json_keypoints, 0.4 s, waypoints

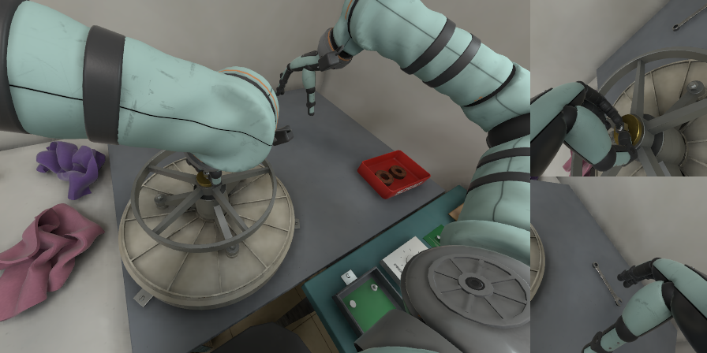R 511 -335 206, -1 0 -100, 99 17 -1, 81, tips 13 -11 103, 20 89 104, 6 89 105. L 423 -97 152, 1 0 -100, -97 -24 -1, 5, tips 14 -25 91, 15 -49 92, 5 -36 62. Base. Head -30 38. Camera 179 -46 435, 53 -39 -75, -48 -87 11
{"right": {"points": [512.1, -334.8, 326.3, 461.9, -343.7, 206.6, 561.0, -326.6, 206.0], "thumb": [12.6, -10.6, 103.2], "index": [20.0, 89.0, 104.4], "middle": [5.6, 89.4, 105.4]}, "left": {"points": [422.3, -97.0, 272.3, 410.7, -100.0, 152.2, 435.5, -94.0, 152.3], "thumb": [14.1, -24.7, 90.5], "index": [15.1, -49.4, 92.0], "middle": [5.4, -36.1, 62.1]}, "base": [0.0, 0.0, 0.000], "head": [-0.517, 0.666]}

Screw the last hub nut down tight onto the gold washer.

{"right": {"points": [512.5, -333.4, 326.2, 462.6, -342.3, 206.4, 561.7, -325.5, 206.0], "thumb": [12.7, -10.9, 103.4], "index": [19.9, 88.9, 104.6], "middle": [5.6, 89.6, 105.3]}, "left": {"points": [424.6, -98.2, 271.1, 414.7, -94.8, 151.2, 433.7, -100.8, 151.1], "thumb": [15.0, -33.1, 86.4], "index": [16.3, -41.8, 87.2], "middle": [5.4, -36.1, 59.6]}, "base": [0.1, -0.3, 0.000], "head": [-0.519, 0.665]}
